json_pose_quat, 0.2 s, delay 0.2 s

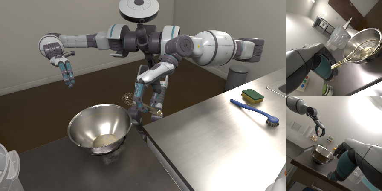R 668 -226 153, 44 44 -78, 55 56 62, 69, tips 21 13 153, 30 103 155, 6 103 154. L 820 216 194, 44 5 -90, -69 66 -30, 15, tips 22 -42 151, 29 -76 153, 6 -79 153. Camera 1346 365 616, -79 -25 -56, -27 96 -4
{"right": {"position": [0.668, -0.226, 0.153], "rotation": [0.126, 0.358, 0.873, 0.305], "gripper": 0.069, "thumb": [0.021, 0.013, 0.153], "index": [0.030, 0.103, 0.155], "middle": [0.006, 0.103, 0.154]}, "left": {"position": [0.820, 0.216, 0.194], "rotation": [0.214, -0.409, 0.885, -0.071], "gripper": 0.015, "thumb": [0.022, -0.042, 0.151], "index": [0.029, -0.076, 0.153], "middle": [0.006, -0.079, 0.153]}}

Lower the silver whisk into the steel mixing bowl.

{"right": {"position": [0.668, -0.226, 0.154], "rotation": [0.126, 0.358, 0.873, 0.306], "gripper": 0.070}, "left": {"position": [0.868, 0.128, 0.200], "rotation": [0.277, -0.416, 0.863, -0.078], "gripper": 0.000, "thumb": [0.025, -0.062, 0.144], "index": [0.029, -0.062, 0.148], "middle": [0.006, -0.073, 0.151]}}
